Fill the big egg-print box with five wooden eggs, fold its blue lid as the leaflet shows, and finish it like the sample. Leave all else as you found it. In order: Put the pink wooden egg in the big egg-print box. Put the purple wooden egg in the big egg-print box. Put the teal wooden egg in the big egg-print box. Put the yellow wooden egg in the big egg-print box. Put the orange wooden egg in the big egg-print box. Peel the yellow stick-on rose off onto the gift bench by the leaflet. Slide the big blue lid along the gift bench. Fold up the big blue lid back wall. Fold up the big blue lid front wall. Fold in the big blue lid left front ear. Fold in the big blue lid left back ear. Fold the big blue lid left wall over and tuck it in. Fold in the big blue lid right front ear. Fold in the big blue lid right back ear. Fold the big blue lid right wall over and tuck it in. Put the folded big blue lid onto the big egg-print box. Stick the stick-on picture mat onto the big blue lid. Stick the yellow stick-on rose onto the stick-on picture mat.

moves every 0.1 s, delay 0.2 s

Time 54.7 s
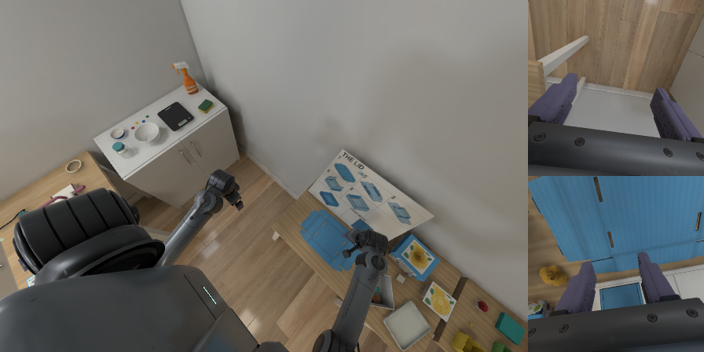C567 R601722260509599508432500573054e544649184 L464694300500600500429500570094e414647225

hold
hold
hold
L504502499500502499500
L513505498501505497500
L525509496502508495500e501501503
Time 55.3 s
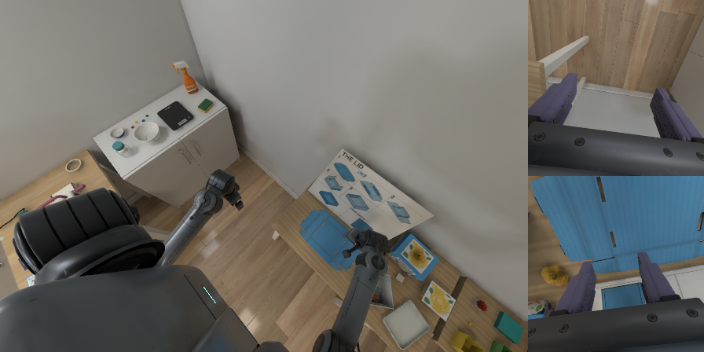C567 R602720261509599508432500574054e544647186 L465692303500600500429500571094e415645228

L536513492503512494500e500502505
L545517488504516492500e503502504
L553518483505519491500e506502502
L558518477507522490500e507502502
L562519470508524489500e508502502
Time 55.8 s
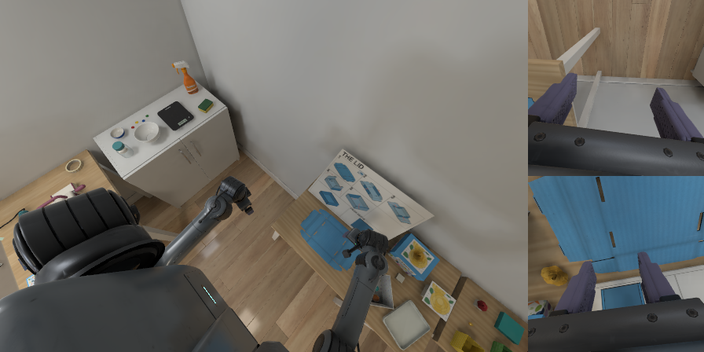C567 R602720262509599508432500574054e544647186 L481698299510599503444503583094e416646230

L563518463510526490500e508502502
L561516458513528491500e508502502
L557514452515528491500e507502501
L550512448516528492500e506501500
L543509446518528492500e505501501
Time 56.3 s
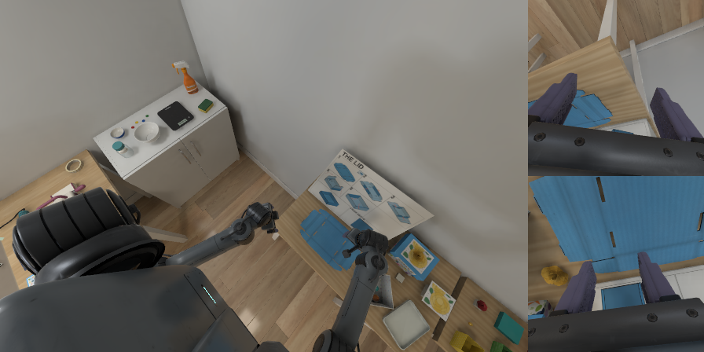C567 R602720262509599508432500574054e544647186 L517709279533594512493490599094e421647232

L535506446519527493500e504501501
L527504449519525494500e503501502
L520502453519523495500e503501502
L514501458518521495500
L509500464516518496500
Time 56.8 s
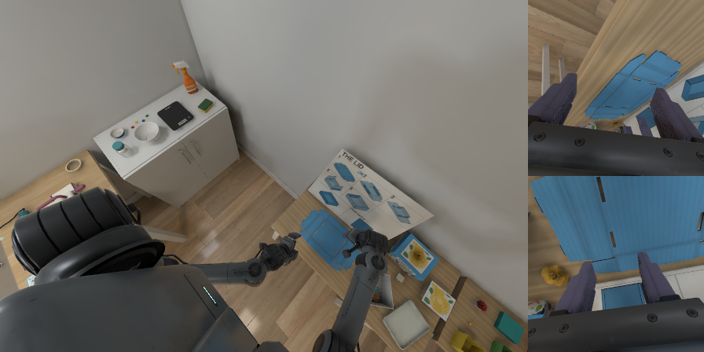C567 R602720261509599508433500574054e544647186 L536713253551584520534459584094e423648233

L505499471514514497500
L503498478510510497500
L501499486507507498500
L500499494
L501499499501501500500
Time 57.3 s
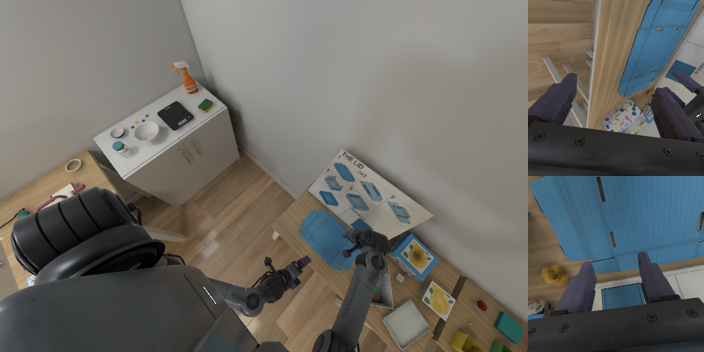C567 R602720261509599508433500574054e544647186 L541712234564572526553434554094e424648234

L501500500
hold
hold
R495499501504489500486 L500512500499500500460
R490498503508478500479 L500524500499500500460
